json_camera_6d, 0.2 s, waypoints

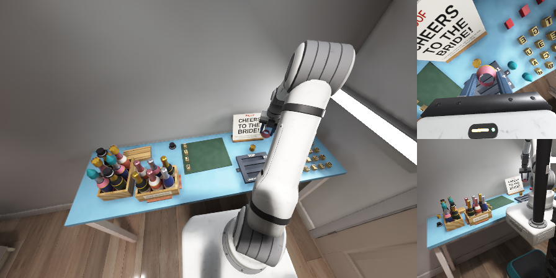R 317 -37 829, 1 66 75, 93 28 -25, 44. Base. Head -8 49. Camera 765, 0 -66 -75
{"arm": {"position": [0.317, -0.037, 0.829], "rotation": [0.377, -0.700, 0.606, 0.926, 0.281, -0.252], "gripper": 0.044}, "base": [0.000, 0.000, 0.000], "head": [-0.140, 0.848]}

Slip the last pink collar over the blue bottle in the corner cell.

{"arm": {"position": [0.266, -0.014, 0.793], "rotation": [0.409, -0.682, 0.606, 0.912, 0.308, -0.270], "gripper": 0.044}, "base": [0.000, 0.000, 0.000], "head": [-0.141, 0.848]}
